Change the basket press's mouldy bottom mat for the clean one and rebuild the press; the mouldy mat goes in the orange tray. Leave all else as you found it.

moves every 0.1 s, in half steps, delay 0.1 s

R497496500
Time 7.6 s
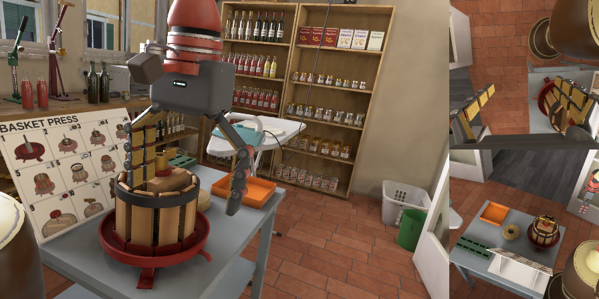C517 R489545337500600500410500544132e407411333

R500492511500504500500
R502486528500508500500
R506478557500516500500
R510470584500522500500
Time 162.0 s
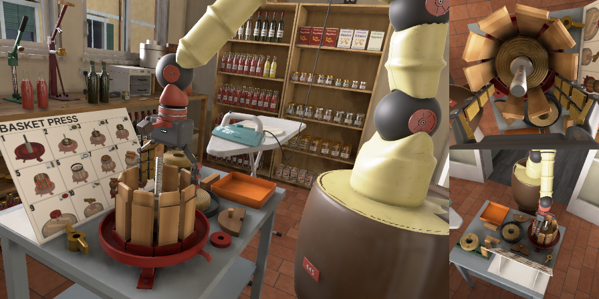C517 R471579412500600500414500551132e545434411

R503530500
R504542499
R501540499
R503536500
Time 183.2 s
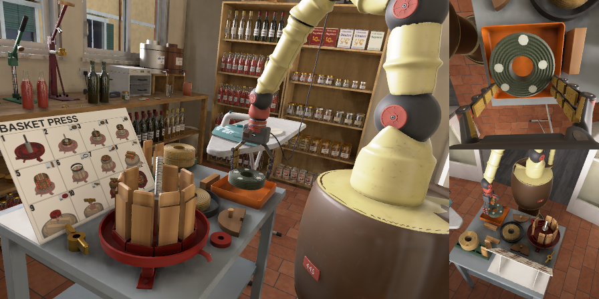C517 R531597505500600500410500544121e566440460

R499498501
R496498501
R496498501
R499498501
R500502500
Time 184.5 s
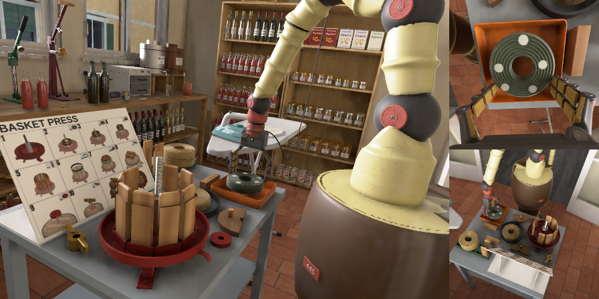C517 R530602506500600500410500544121e563443462

R501508499
R501508499
R501506499
R503506500
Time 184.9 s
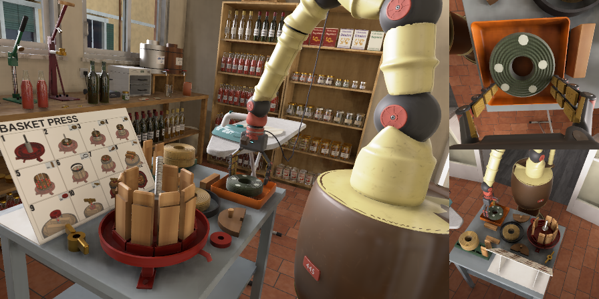C517 R530605506500600500410500544121e562445464

R503508500
R503508497
R501508499
R501506499
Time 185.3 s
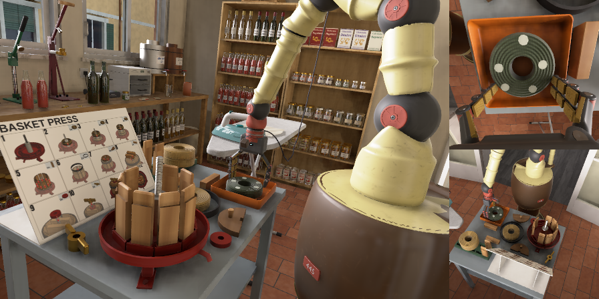C517 R530607506500600500410501544121e562446465

R501496499
hold
hold
hold
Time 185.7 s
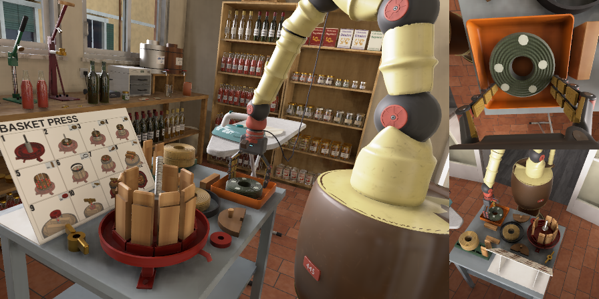C517 R530607506500600500410500544121e562446465

hold
hold
R503496500500500500514
hold
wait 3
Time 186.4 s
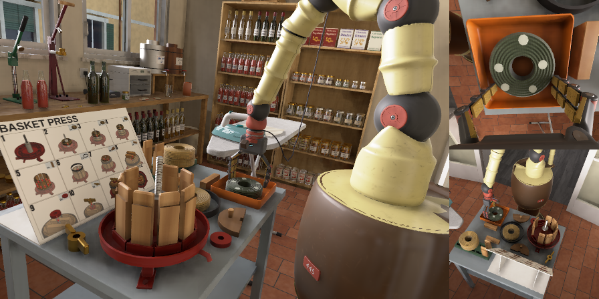C517 R530607506500600500410500544131e562446465

hold
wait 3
R503494497
R503490497
R503480500
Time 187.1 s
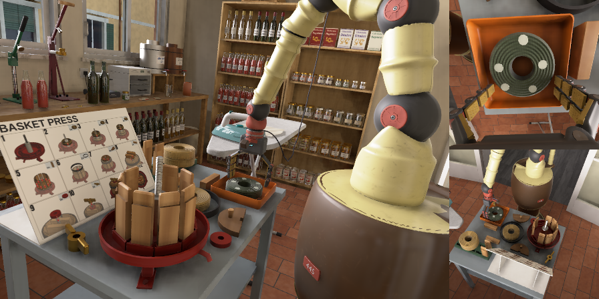C517 R530606506500600500410500544132e562446464

R503466500
R495450491500486500500
R484438480500462500500
R470446468500440500500
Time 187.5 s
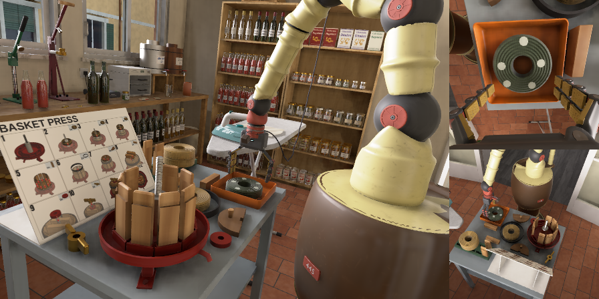C517 R529599505500600500407500538132e564440459

R465466462500426500500
R461486457499418499500
R459492459497416500500
R461494457499416501500
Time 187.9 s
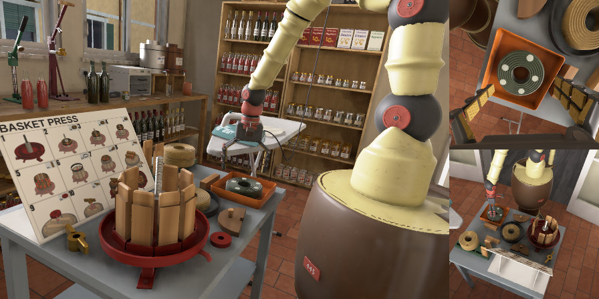C517 R522593497501600500401501486132e561438453

R461494457499416501500
R459494456499416501500
R459494456499418501500
R459494456499418501500
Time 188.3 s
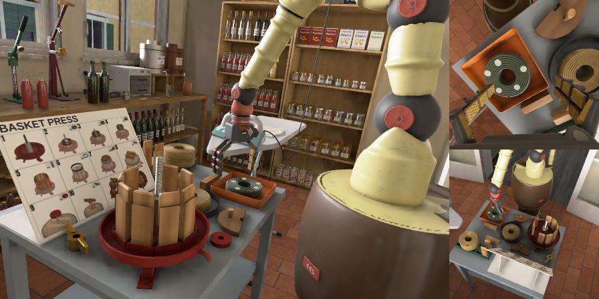C517 R513593489501600500426500432132e557437449

R461494457499418501500
R459494459499416501500
R461494457500416503500
R459494456500416503500
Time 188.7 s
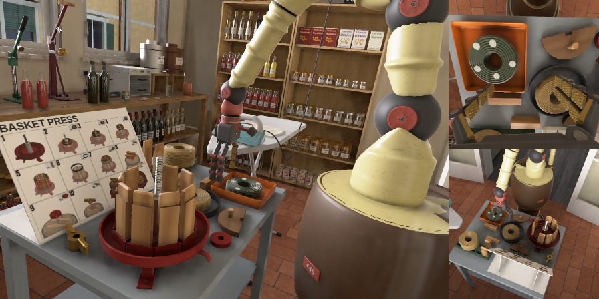C517 R504592480501600500477500403132e553437444

R461494455500418500500
R461494457500418500500
R459494459499418501500
R459494459499416501500
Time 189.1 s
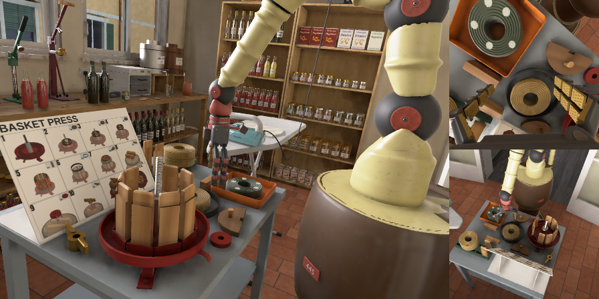C517 R496592471501600501535500406132e549438440

R459492456499416501500
R459494456499416501500
R461496457499418501500
R462504459499420501500
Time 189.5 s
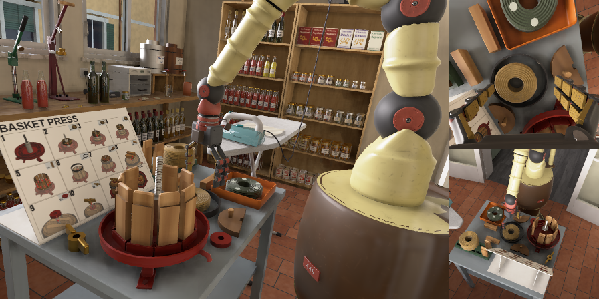C517 R487591463500600500582500443132e545439436

R465514462499426501500
R473524471500444500500
R485530481501466501500
R496524490500484503500
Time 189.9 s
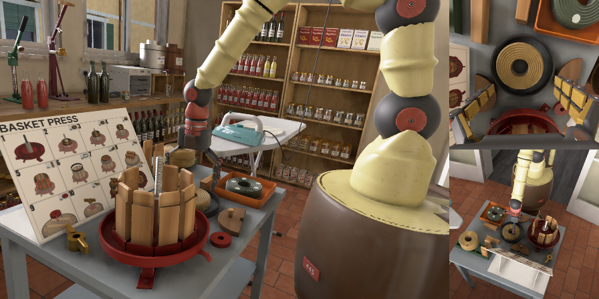C517 R480596456501600500599499487132e539443434

R500512497
R501500499499498501500
R501498499500500500500
R501496499
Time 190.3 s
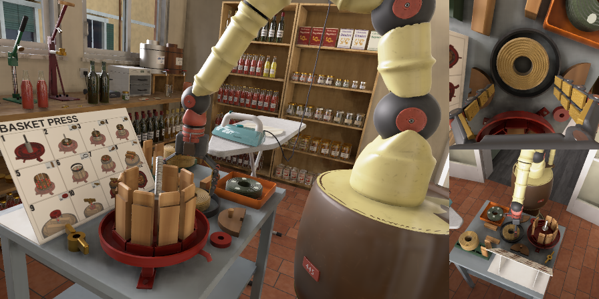C517 R480598455500600500600500491132e538444434

hold
hold
R501516499
R501538499
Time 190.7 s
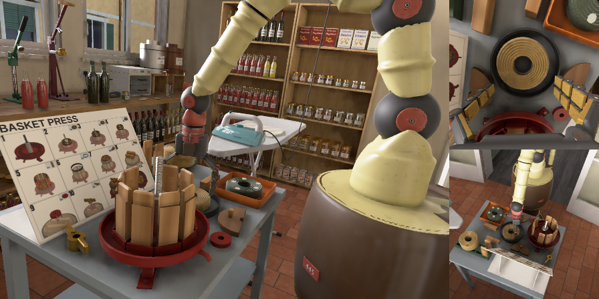C517 R480600455500600500600500490132e537445434

R503550497
R501542499
R504522499
R504506499
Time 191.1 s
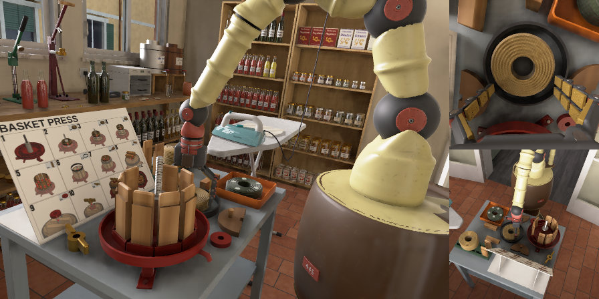C517 R480608455501600500600499490132e533450436

hold
hold
hold
R501496499500500500460
R501496499500500500460
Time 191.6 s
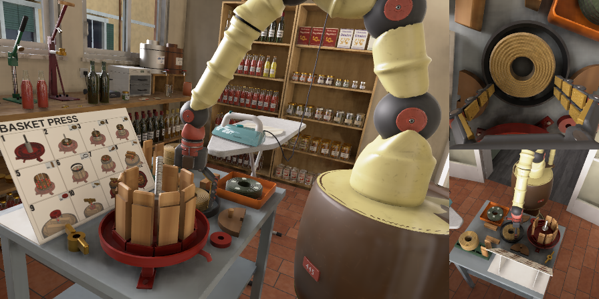C517 R480608455500600500600500490132e533450436

R501496499500500500460
hold
R503496500500500500460
R503496500500500500490
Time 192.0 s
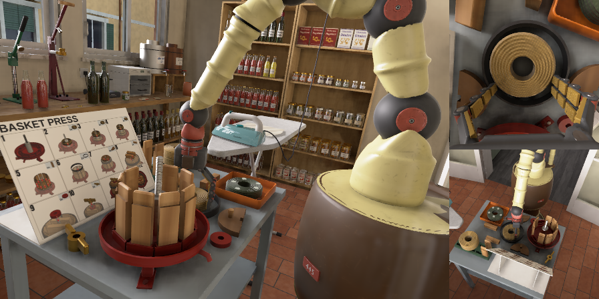C517 R480608455500600500600500490123e533450436

R503498500500500500490
R503498500500500500490
hold
hold
R503498497
